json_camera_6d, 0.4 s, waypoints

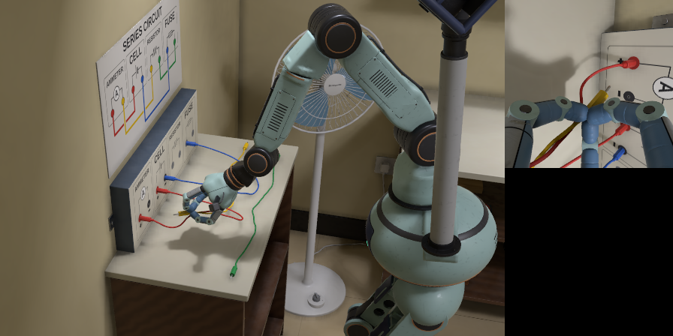R -160 114 1740, -73 54 42, -51 -84 21, 1, tips 0 -9 133, 5 3 130, -8 6 133. Base. Camera 1122, 2 -84 -54
{"arm": {"position": [-0.160, 0.114, 1.740], "rotation": [-0.466, 0.065, -0.883, -0.506, -0.837, 0.206], "gripper": 0.001, "thumb": [0.000, -0.009, 0.133], "index": [0.005, 0.003, 0.130], "middle": [-0.008, 0.006, 0.133]}, "base": [0.000, 0.000, 0.000]}

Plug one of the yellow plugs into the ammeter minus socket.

{"arm": {"position": [-0.188, 0.104, 1.766], "rotation": [-0.733, 0.027, -0.680, -0.242, -0.944, 0.223], "gripper": 0.000, "thumb": [0.000, 0.002, 0.124], "index": [-0.006, -0.003, 0.121], "middle": [0.007, -0.004, 0.120]}, "base": [0.000, 0.000, 0.000]}
